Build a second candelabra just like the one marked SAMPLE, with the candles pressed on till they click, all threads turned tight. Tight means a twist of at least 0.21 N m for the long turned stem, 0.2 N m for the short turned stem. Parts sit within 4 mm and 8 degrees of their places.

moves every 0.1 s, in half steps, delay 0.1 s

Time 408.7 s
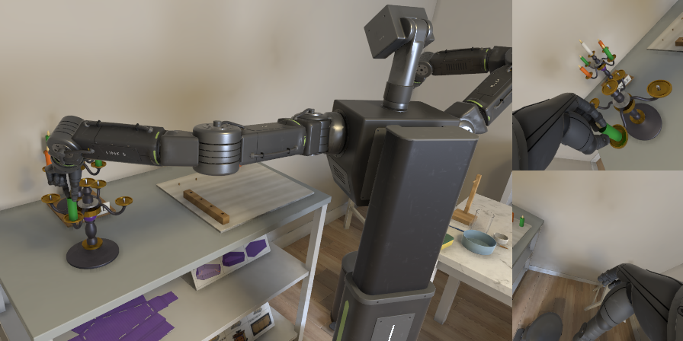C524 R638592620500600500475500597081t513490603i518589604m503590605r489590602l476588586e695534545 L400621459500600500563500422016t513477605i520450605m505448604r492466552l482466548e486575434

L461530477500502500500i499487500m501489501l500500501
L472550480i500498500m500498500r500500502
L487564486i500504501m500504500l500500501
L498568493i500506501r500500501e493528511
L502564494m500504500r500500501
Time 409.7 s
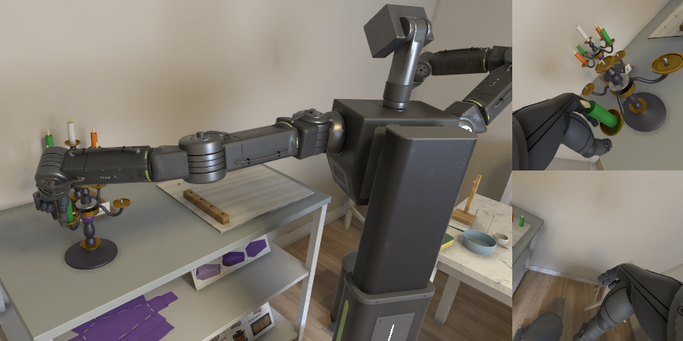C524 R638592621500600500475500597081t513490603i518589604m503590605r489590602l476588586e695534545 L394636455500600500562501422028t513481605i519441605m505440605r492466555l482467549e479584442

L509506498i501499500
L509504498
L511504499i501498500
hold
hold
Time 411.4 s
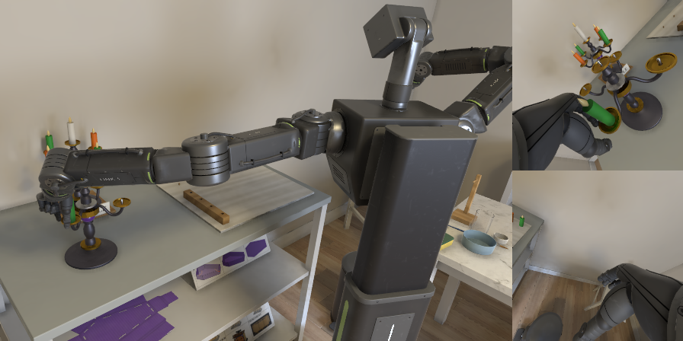C524 R638592621500600500475500597081t513490603i518589604m503590605r489590602l476588586e695534545 L396637455500600500562500422028t513481605i520441606m506441606r492466555l482467549e481583439

hold
hold
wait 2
L499496502
L495492503
L487482503
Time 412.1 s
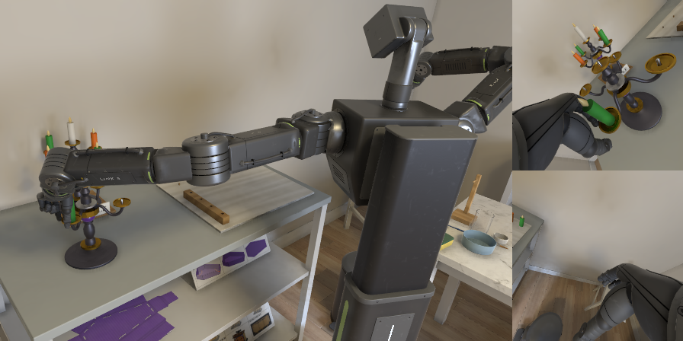C524 R638592621500600500475500597081t513490603i518589604m503590605r489590602l476588586e695534545 L396637455500600500562500422028t513481605i520440605m506441606r492466555l482467549e482583439

L481474501
L483470502m499499500
L489468501t500501500m499498500
L495442505i500501500
L500410515
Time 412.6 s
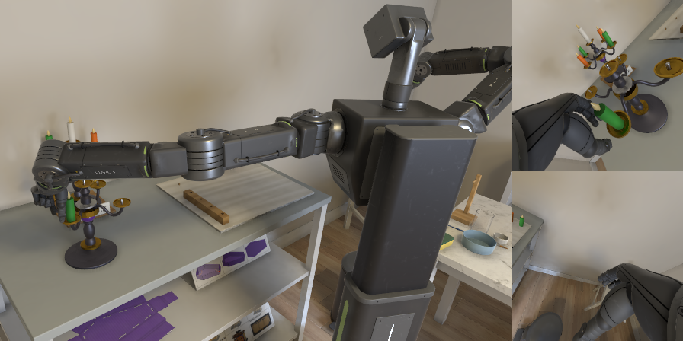C524 R638592621500600500475500597081t513490603i518589604m503590605r489590602l476588586e695534545 L393633456500600500562500422029t513481605i520439605m505440605r492466555l482467549e478582443

L509386536500498500500
L517378560
L527392590e526432482
L536412613499498502500e528434483
L545440630e525440486
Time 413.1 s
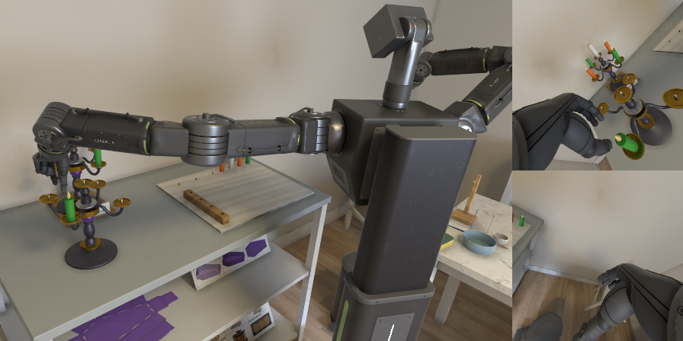C524 R638592621500600500475500597081t513490603i518589604m503590605r489590602l476588586e695534545 L394616461500600499563499422030t513482605i520439605m505439605r492466555l482467549e480572441

L552464638502496501500
L556484644
L558500644
L558512644502498501500
L558520644502498501500
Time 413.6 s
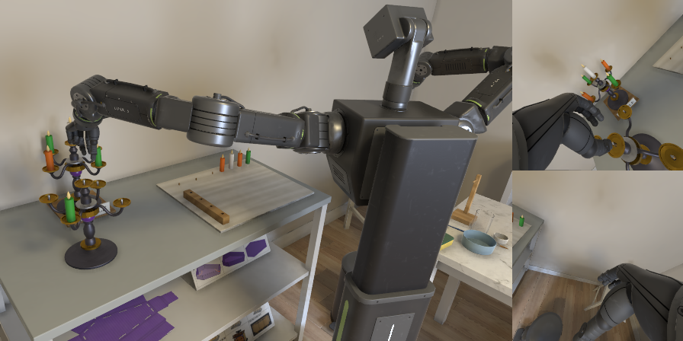C524 R638592621500600500475500597081t513490603i518589604m503590605r489590602l476588586e695534545 L403606489500600499565499424030t513482605i520439605m505439605r492466555l482467549e484562440

L561528643
L561532641502498499500
L562536639502498499500e473472555
L560540637502496499500e467478561
L560542637
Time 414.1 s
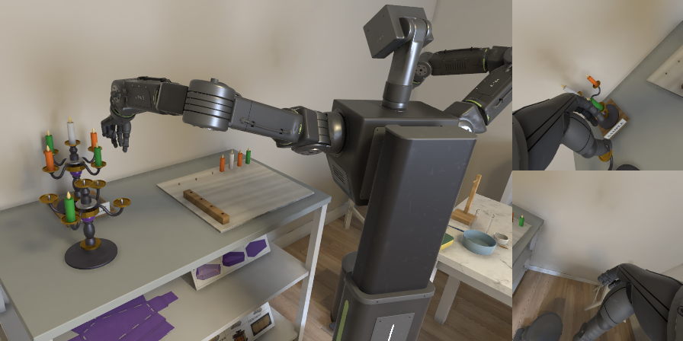C524 R638592621500600500475500597081t513490603i518589604m503590605r489590602l476588586e695534545 L414611517500600499566499425030t513482605i520439605m505439605r492466555l482467549e480556447

L561544635502496501500
L563546633
L561548633
L562548631502496501500
L562550631
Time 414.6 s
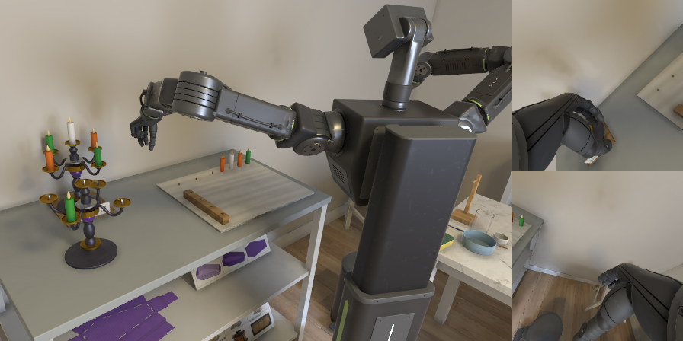C524 R638592621500600500475500597081t513490603i518589604m503590605r489590602l476588586e695534545 L425620544500600499567499426030t513482605i520439605m505439605r492466555l482467549e472557461

L563550629
L563552629504496501500
L563552627
L563552627502496501500
L565552625502496501500
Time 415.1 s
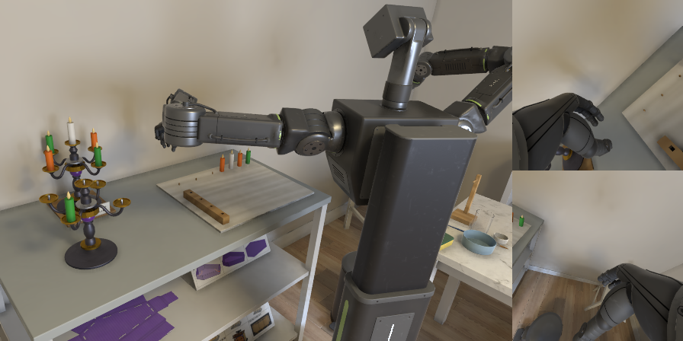C524 R638592621500600500475500597081t513490603i518589604m503590605r489590602l476588586e695534544 L436629567500600499569499427030t513482605i520439605m505439605r492466555l482467549e464581477

L569552628502496501500
L573552628e532594633
L575550628500498500500e539566633
L575550628499498502500e544546630
L576548626
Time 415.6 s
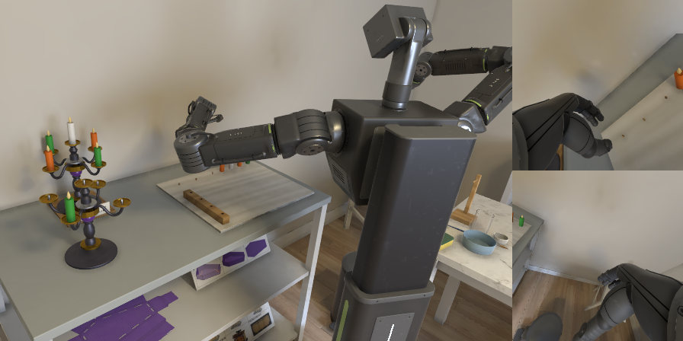C524 R638592621500600500475500597081t513490603i518589604m503590605r489590602l476588586e695534544 L450641594501600499571499429030t513482605i520439605m505439605r492466555l482467549e468605502

L576548626501498502500
L578546625
L581542623502498501500
L584540618
L579532606501498502500
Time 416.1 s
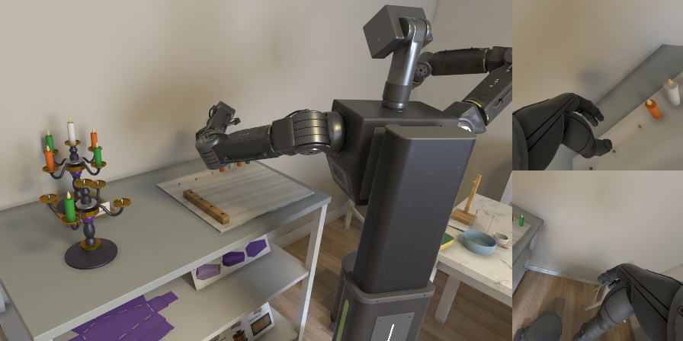C524 R638592621500600500475500597081t513490603i518589604m503590605r489590602l476588586e695534544 L465651619501600499572499431030t513482605i520439605m505439605r492466555l482467549e480612527

L571524590
L550514559
hold
hold
L500500500
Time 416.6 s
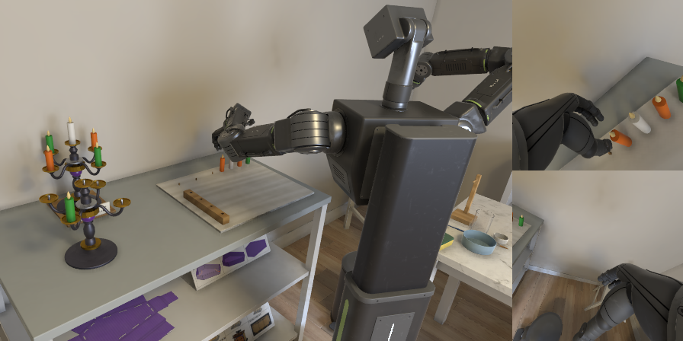C524 R638592621500600500475500597081t513490603i518589604m503590605r489590602l476588586e696534544 L477655635500600499573500431030t513482605i520439605m505439605r492466555l482467549e494612543

hold
hold
L499512498
L497526495501500498500
L497544495
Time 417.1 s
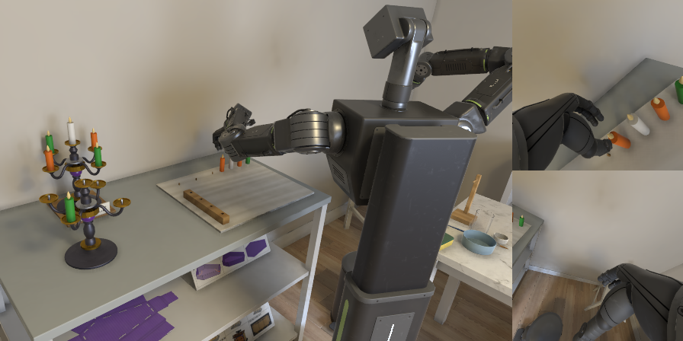C524 R638592621500600500475500597081t513490603i518589604m503590605r489590602l476588586e696534544 L477656636499600500573500431030t513482605i520439605m505439605r492466555l482467549e494612543

L497552495
L499556496
L501550498t500496500i500503500m500503500l501501501
L501538498t500494500i500505500m500505500
Li500505500m500505500
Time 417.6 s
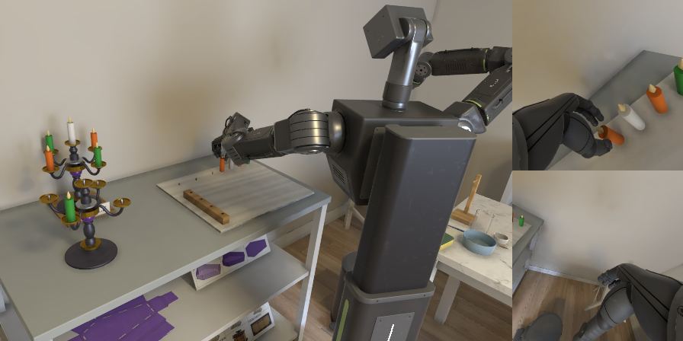C524 R638592621500600500475500597081t513490603i518589604m503590605r489590602l476588586e696534544 L477664636500600500573500431030t513482605i520440605m505439605r492466555l482467549e496615543

L501508498t500495500i500506500m500506500
Lt500495500i500506500m500506500
Lt500495500i500506500m500506500
Lt500500499i500501500
Lt500492497i499503498m500503498l500500499
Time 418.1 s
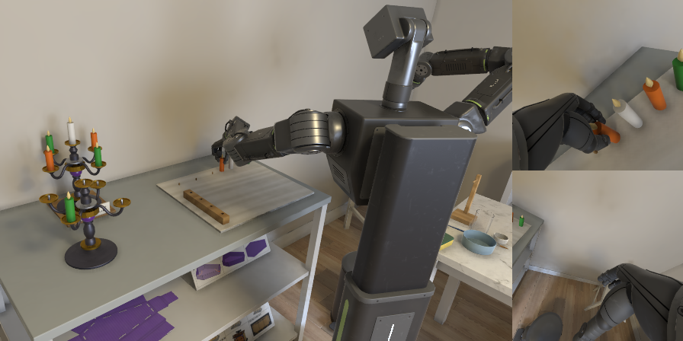C524 R638592621500600500475500597081t513490603i518589604m503590605r489590602l476588586e696534544 L477668636500600500573500431015t513475605i520448606m505448606r492466555l482467550e497616543

Lt501484495i498506498m500505497r500500497l500500498
Lt502479493i498508497m500507496
L501496496i499509497l501500498
L501480496t501482494m500509496r500500498l501500498
L498460493r500500498
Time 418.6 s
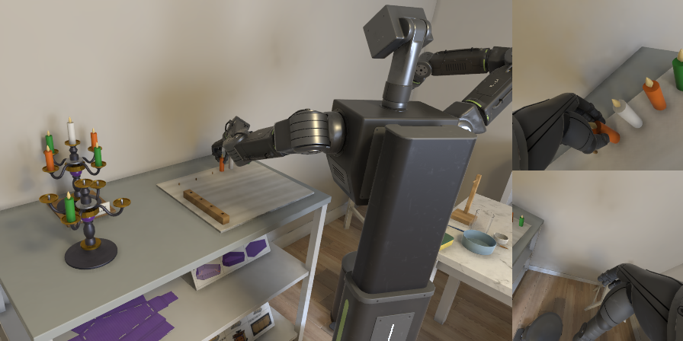C524 R638592621500600500475500597081t513490603i518589604m503590605r489590602l476588586e696534544 L477668636500600500573500431013t513473604i520448605m505448605r492466553l482467548e497616543

L489442480500498500500i498509497r500500498l500500498
L476432460500496500500e450484464
L456428432500494500500t502482494r500500498l500500498
L440428409500492500500
L430432392500492500500
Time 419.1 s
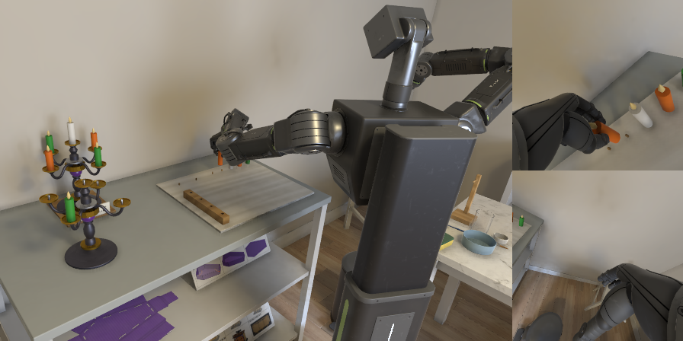C524 R638592621500600500475500597081t513490603i518589604m503590605r489590602l476588586e696534544 L475660633500600500573500432013t513473604i520448605m506448605r492466551l482467546e490614539

L424436384500492500500r500499498l500499499e412462397
L423440380499490502500e411438393
L421444377500490500500e416422390
L422448375498490499500e430426390
L420450375498488499500e445436388
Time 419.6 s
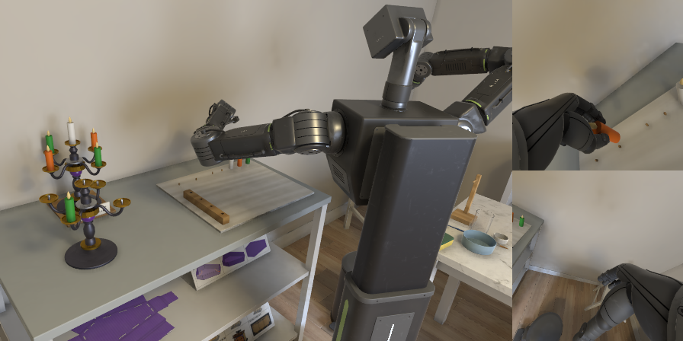C524 R638592621500600500475500597081t513490603i518589604m503590605r489590602l476588586e696534544 L460646610499600501578502437013t513473604i520448605m506448605r492465548l482466544e473607519

L420452375498488499500e458440389
L420454375498488499500
L419454377500488500500
L420456375500488500500
L420458375500488500500m499509496r499499499l500499499
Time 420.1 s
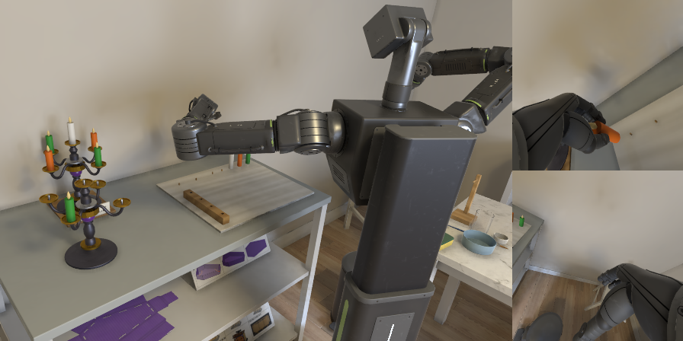C524 R638592621500600500475500597081t513490603i518589604m503590605r489590602l476588586e695534544 L444637587499600501582501443013t513473604i520448605m506448605r492465548l482466544e464594496

L420458375500488500500
L419460377500488500500
L419462377499488502500
L419462377499488502500
L420464375499488502500
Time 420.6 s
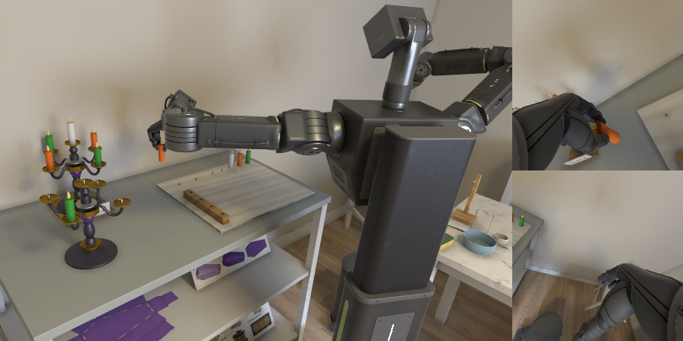C524 R638592621500600500475500597081t513490603i518589604m503590605r489590602l476588586e695534544 L428630563499600501586502450013t513473604i520448605m505448605r491464547l482465543e464580476

L420466375500488500500
L420468373498488499500
L420470375499488502500
L420472375499488502500
L419474372499486502500
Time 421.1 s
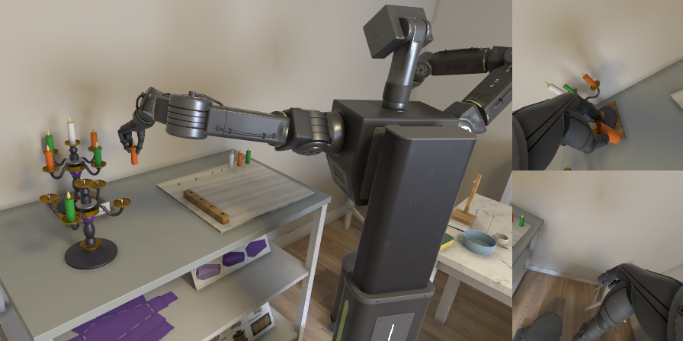C524 R638592621500600500475500597081t513490603i518589604m503590605r489590602l476588586e695534544 L412624539498600501590502457013t513473604i520448605m505448605r491464547l482465543e469568462

L419476372499488502500
L419480372499488502500
L419484372499488502500
L419488372499488502500
L419492372499490502500
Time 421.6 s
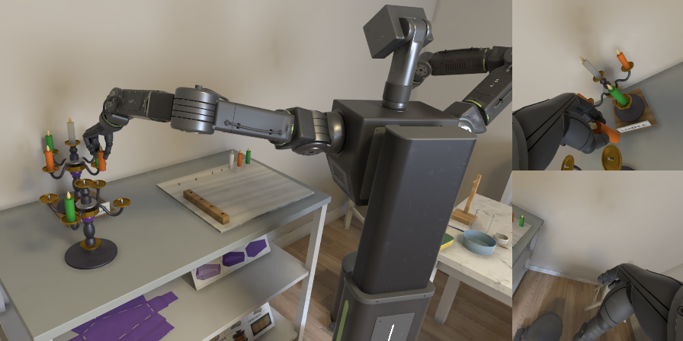C524 R638592621500600500475500597081t513490603i518589604m503590605r489590602l476588586e695534544 L395620515498600500593502464013t513473604i520448605m505448605r491464547l482465543e473563456

L419498372499490502500
L420504375499492502500
L428510385499492502500
L439514403t503482494r500499500
L462512434498496501500
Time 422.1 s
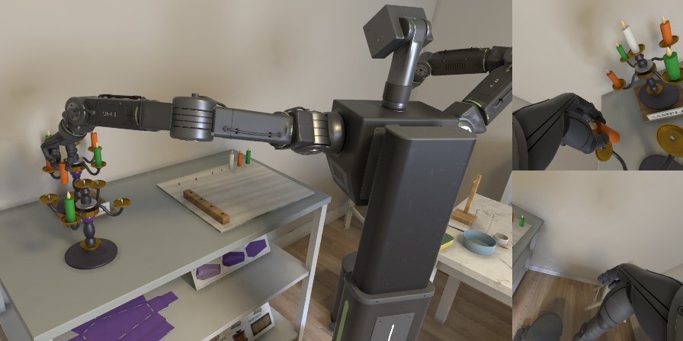C524 R638592621500600500475500597081t513490603i518589604m503590605r489590602l476588586e695534545 L379620491497600501595503470013t513473604i520448605m505448605r491464547l482465543e471569456

hold
hold
L501498496
hold
hold
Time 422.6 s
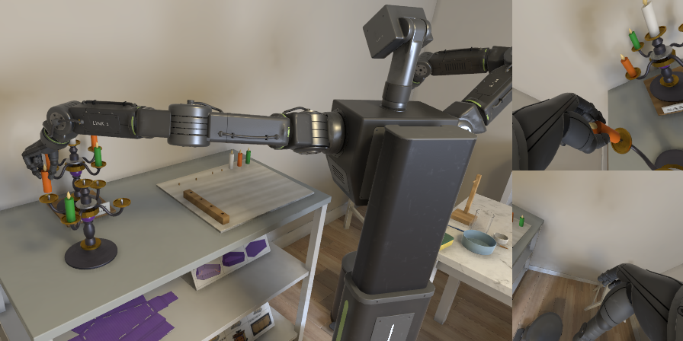C524 R638592621500600500475500597081t513490603i518589604m503590605r489590602l476588586e695534544 L374622482497600500596503471012t514473605i520448605m505448605r491464547l482465543e470572459

L502506499504498501500
L503512497506498500500
L503518497
L503520497
L502522499
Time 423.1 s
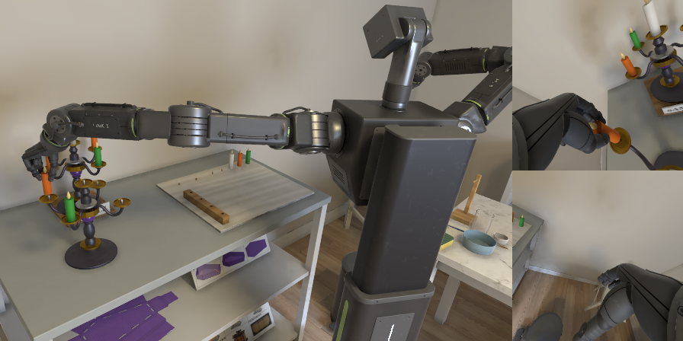C524 R638592621500600500475500597081t513490603i518589604m503590605r489590602l476588586e695534545 L374623482497600501596503472012t514473605i520448605m505448605r491464547l482465543e470573459

L502522499
L502516499
hold
L502502499
hold
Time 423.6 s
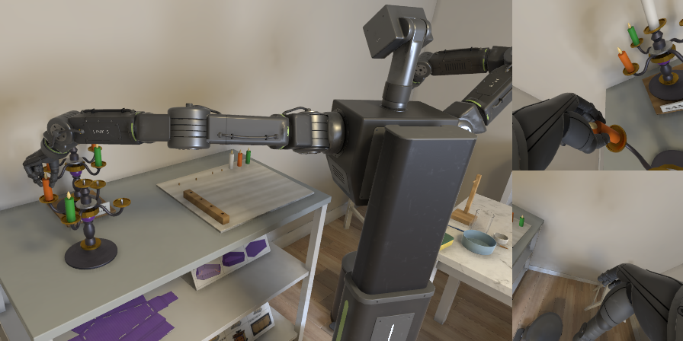C524 R638592621500600500475500597081t513490603i518589604m503590605r489590602l476588586e695534545 L374628482497600502596503472012t514473605i520448605m505449605r491464547l482465543e469574459

hold
Lt501487496i499507498m499506498
Lt500495499i500502499m500502499
Lt500501500i500499500m500499500
Lt500501500i500499500
Lt500502500i500498500m500498500
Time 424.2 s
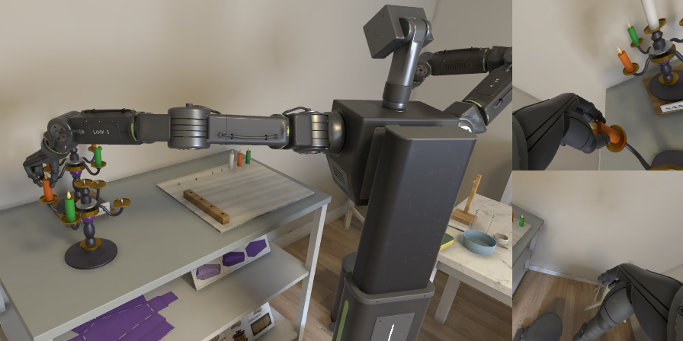C524 R638592621500600500475500597081t513490603i518589604m503590605r489590602l476588586e695534545 L374628482497600502596503472015t514474605i521447605m505448605r491464547l482465543e469574459

Lt500502500i500498500m500498500
Lt500505500i500495500m500495500r500501501l500500501
Lt500504500i499496500r500500503l501502502
Lt499502500r500501504l500501504
Ll500501503
L504496499r500502504
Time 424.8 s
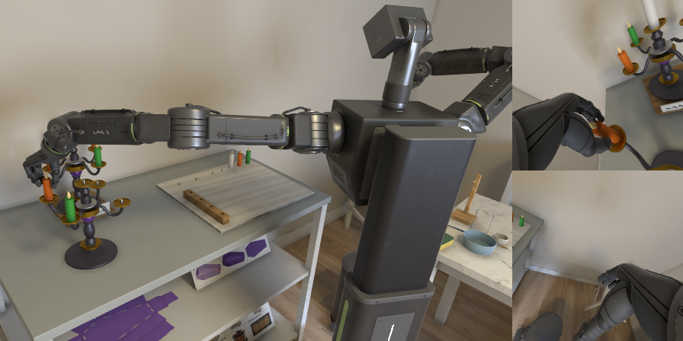C524 R638592621500600500475500597081t513490603i518589604m503590605r489590602l476588586e695534545 L374628482497600502596503472025t513479605i520442605m505442605r491464549l482466544e469574459

L504484499501500498500r500501504l500500501
L504472499499500498500r500501503l501500501
L502464499497500495500l501500501
L504464499r500500501l500500501
L504474501497500497500l500500501
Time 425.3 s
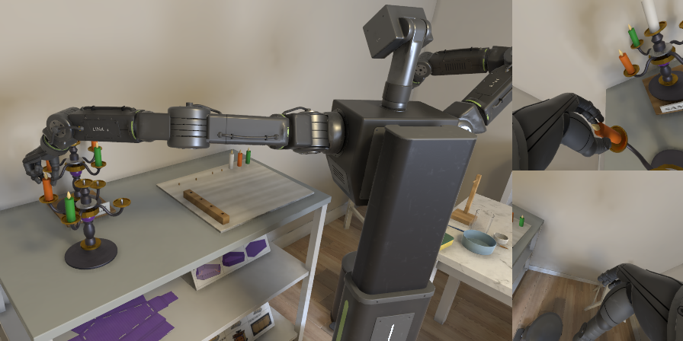C524 R638592621500600500475500597081t513490603i518589604m503590605r489590602l476588586e695534545 L374625482498600502596502472025t513479605i520442605m505442605r491466555l482467548e469574460

Ll500500501
L502492499l500500501
Lt500496500i500503500m500503500l501500502
Lt500494500i500505500m500505500
Lt500494500i500505500m500505500
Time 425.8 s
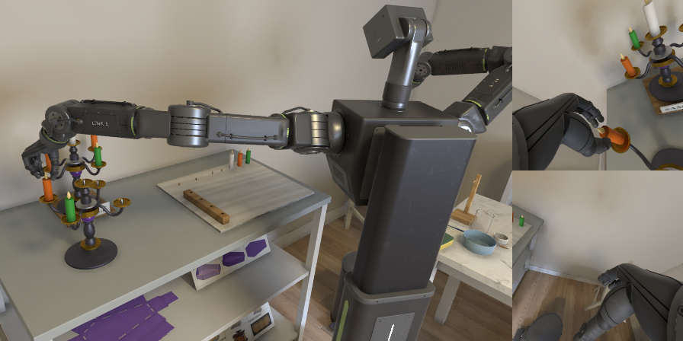C524 R638592621500600500475500597081t513490603i518589604m503590605r489590602l476588586e695534545 L374622483500600500596500472024t513479605i520442605m505442605r491466555l482467549e469573460

Lt500494500i500506500m500505500
Lt500495500i500505500m500505500
Lt500495500i500506500m500505500
Lt500494500i500506500m500506500
Lt500499500i500506500m500501500
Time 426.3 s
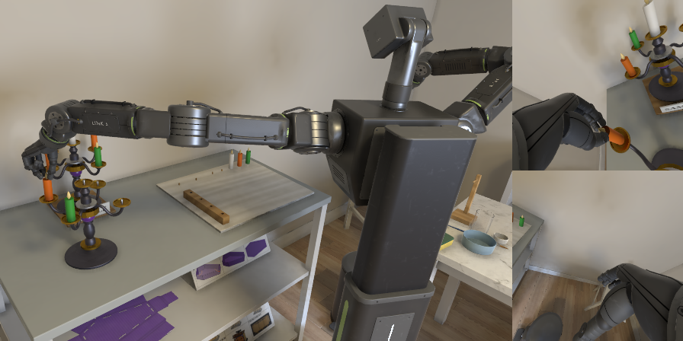C524 R638592621500600500475500597081t513490603i518589604m503590605r489590602l476588586e695534545 L374622483500600500596500472008t513471605i520451606m505450606r491466555l482467550e469573460

Li500506500m500500499
Lt500492498i500502499m500504498l500500499
Lt501487496i499503498m500506498r500500497l500500498
Lt501491497i499501498m500504498
Lt501493498i499503499m500504499l500500498
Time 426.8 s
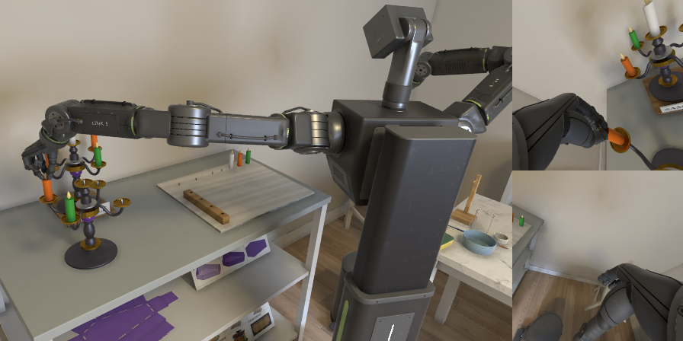C524 R638592621500600500475500597081t513490603i518589604m503590605r489590602l476588586e695534545 L374622483500600500596500472001t512467605i520455606m505452605r491466555l482467549e469573460

Lt500493498i499505498m500505498r500500498l500500498
Lt500492497i499506498r500500498
Lt501491497m499505498r500500498l501499498
Li499504499r500500498
Lr500500498l500499498
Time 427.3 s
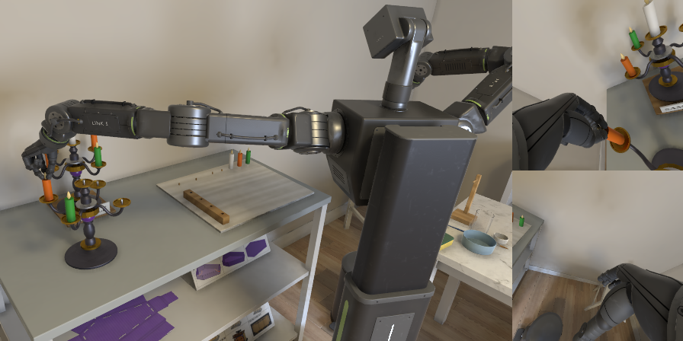C524 R638592621500600500475500597081t513490603i518589604m503590605r489590602l476588586e695534545 L374622483500600500596500472000t513467605i520456605m506453605r492466551l482467547e469573460

hold
hold
L501506498m500505498r500499499l500499498
L499514498
L497522497
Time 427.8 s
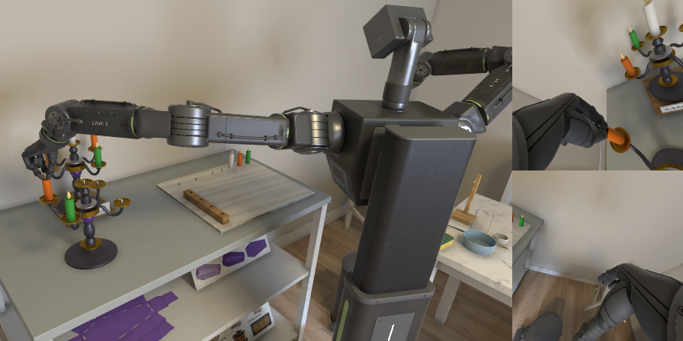C524 R638592621500600500475500597081t513490603i518589604m503590605r489590602l476588586e695534545 L374622483500600500596500472000t513467605i520456605m505453605r492466549l482465544e469573460

L495528497t500490497r500499499
L492532498t500489496m500506497
L490538497t501487495i499504498r500499499
L490540497
L492540498
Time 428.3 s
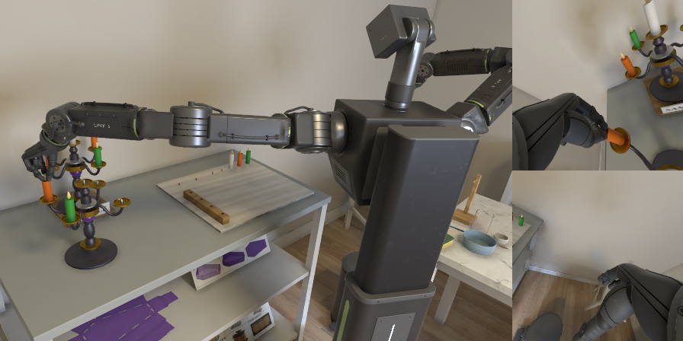C524 R639593621500600500475500597081t513490603i518589604m503590605r489590602l476588586e695534545 L374623482499600501596502473000t512467605i520457605m505454605r492464548l482465543e468575462

L492540498
hold
hold
L488510497501500498500
hold
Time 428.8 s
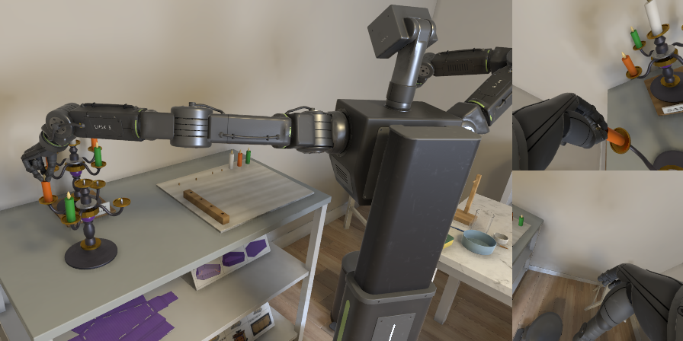C524 R640593621499600500475500597081t513490603i518589604m503590605r489590602l476588586e695534545 L374623482498600502596502473000t512467605i520457604m505454604r492464547l482465543e468576463

hold
L492510498
hold
L498508499
hold
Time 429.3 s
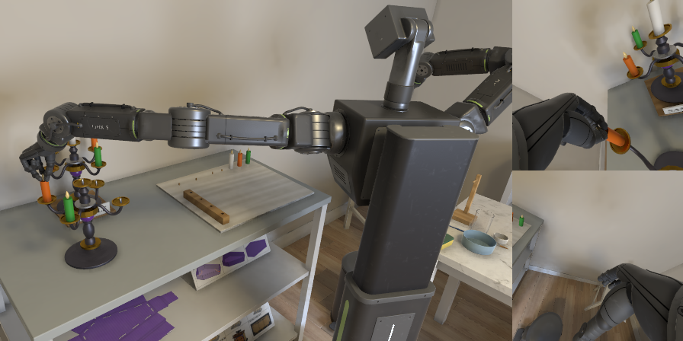C524 R639592621500600500475500597081t513490603i518589604m503590605r489590602l476588586e695534544 L373623482499600502596502473000t512467605i520458604m505454604r492464547l482465543e468575462

L496504499
L498504499
L499502498
L501500498
L501500498
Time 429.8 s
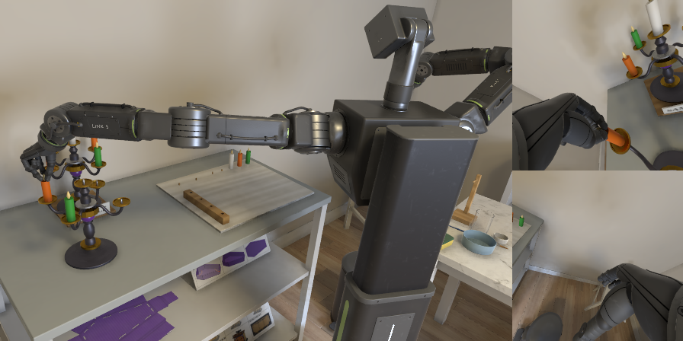C524 R638592621500600500475500597081t513490603i518589604m503590605r489590602l476588586e695534544 L373623482499600502596502473000t512468605i520457604m505455604r492464547l482465543e468575462

R499500498 L501500498
L502500499
hold
L502498499
L502494499
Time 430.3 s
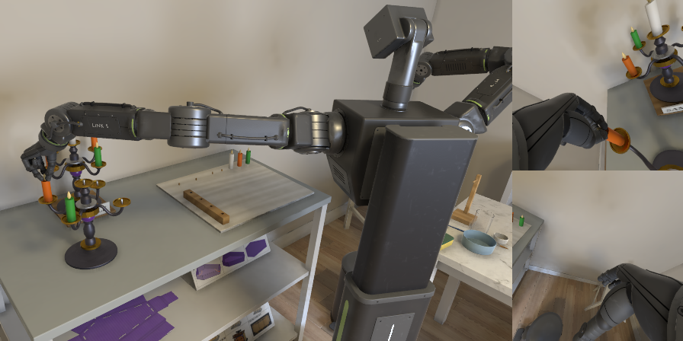C524 R638592621500600500475500597081t513490603i518589604m503590605r489590602l476588586e695534544 L374623482499600502596502473000t513468605i520457604m505455604r492464547l482465543e469574460

L502492499
L502490499
hold
L502492499
hold
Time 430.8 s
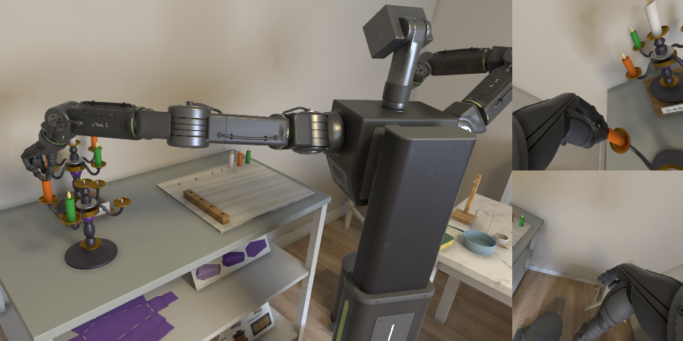C524 R638592621500600500475500597081t513490603i518589604m503590605r489590602l476588586e695534544 L374622482499600501596501473000t513467605i520457604m505454605r492464547l482465543e469573460

hold
L502496499
L502500499t501490497i499503499m500504499
Lt500497499i500501500m500501500
Lt500501500i500499500m500499500
R502500499 Lt500501500i500499500
Lt500502500i500498500m500498500
Lt500502500i500497500m500497500
Lt500506500i501493500m500493500r500501501l500501501
